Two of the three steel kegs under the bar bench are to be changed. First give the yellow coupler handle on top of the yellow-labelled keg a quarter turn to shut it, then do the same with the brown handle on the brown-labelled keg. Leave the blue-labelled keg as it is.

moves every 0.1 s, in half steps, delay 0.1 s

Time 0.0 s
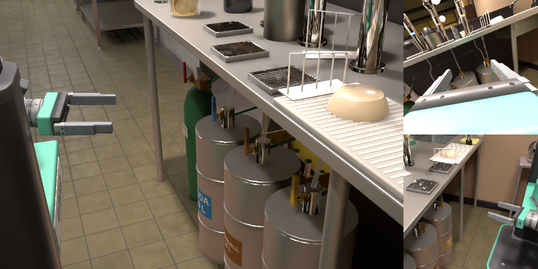C528 R448606484599507511510512401110e362524469

hold
R506502499504502501500
R518504496509504504500
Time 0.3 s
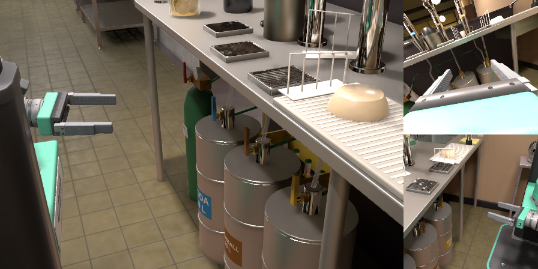C528 R448606484599507510509512401110e362524469

R531508493518508508500
R543512491525512513500
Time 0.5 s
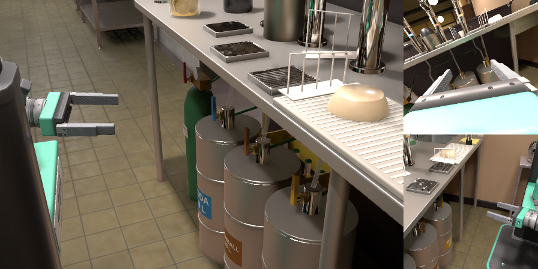C528 R452607483599510508506520402110e364523471

R551516489532516516500
R555518488534516517500
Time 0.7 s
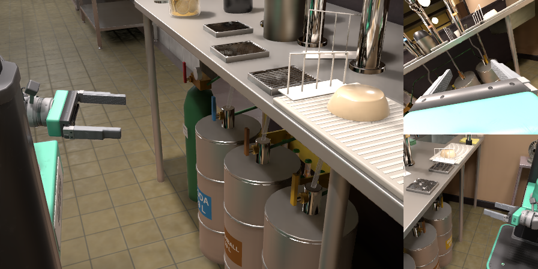C528 R456609483599513504501528404110e370521473

R557518488536516517500
R557520488536516515500
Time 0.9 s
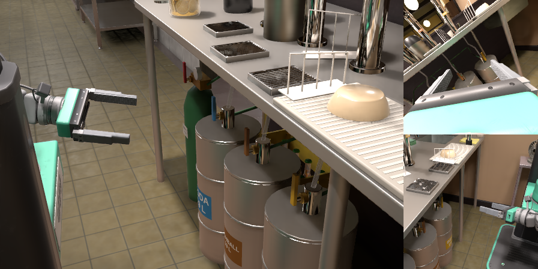C528 R461610481598519501493539408110e376519475

R555520488536518515500
R555520488536518515500
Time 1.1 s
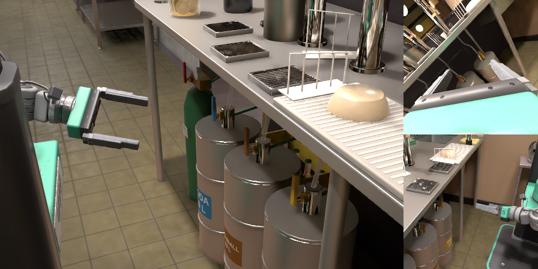C528 R468613480597525497484552416110e383517476

R553518489536516517500
R555518488538516515500
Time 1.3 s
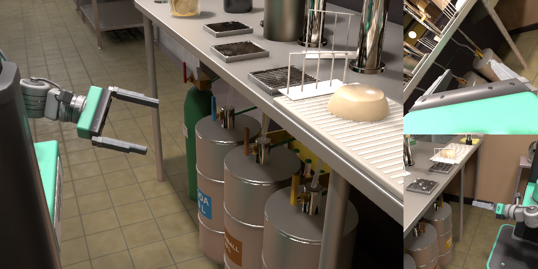C528 R472614479596529495478559422110e390514476

R553518489536516515500
R553520489536516515500
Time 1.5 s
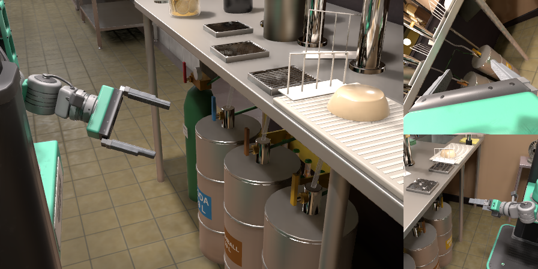C528 R479617478593536493469569434110e396512476

R551520489538516515500
R551520489538516515500
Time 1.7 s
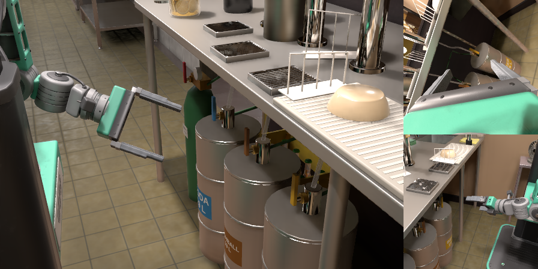C528 R482618477592539493464573442110e403510474

R551520489538516515500
R551518489538516515500
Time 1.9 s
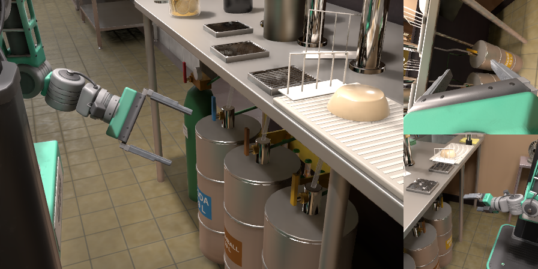C528 R488620476589545493457578454110e409508472

R551520489537516513500
R551518489537516513500
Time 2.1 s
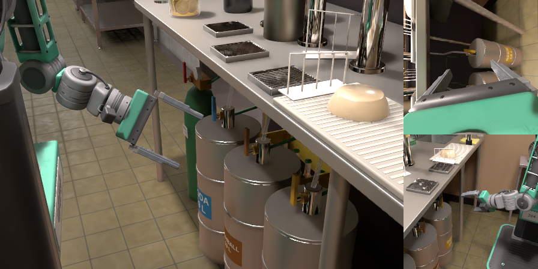C528 R493622475587549494452581467110e414506469

R551520489537516513500
R549518490537516513500
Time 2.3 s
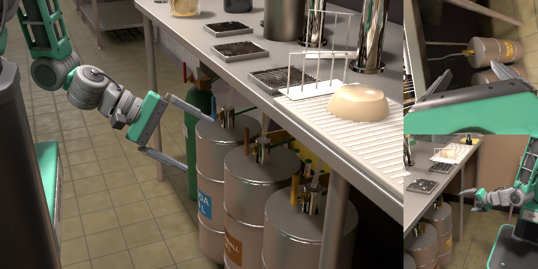C528 R498624474584553496447583481110e420504466

R549520488537516513500
R549518488537516513500
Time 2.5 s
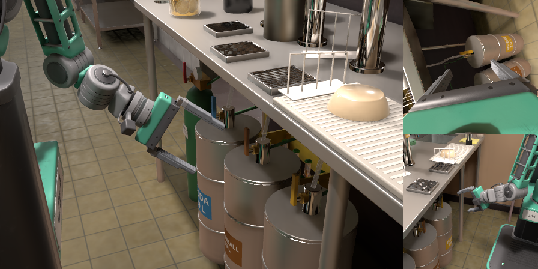C528 R502626473582557498443582494110e425503463

R549518488537516513500
R547518490537516511500
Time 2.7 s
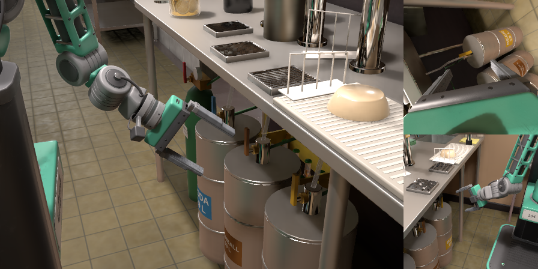C528 R507628471580560501440579508110e429502459

R547518490539518510500
R547518490539518510500
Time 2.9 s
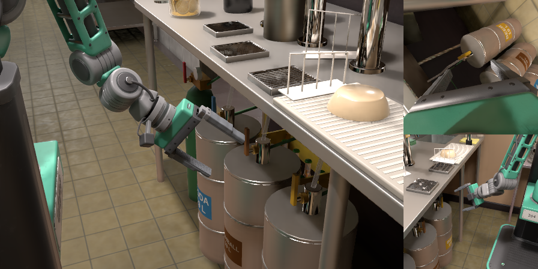C528 R512630470578563504438576521110e433502455

R549518488539516510500
R547518488539516510500
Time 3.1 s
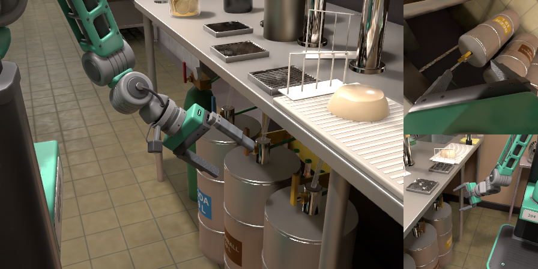C528 R517632469576564508437570535110e438502452

R547518488539516510500
R547516488539516508500
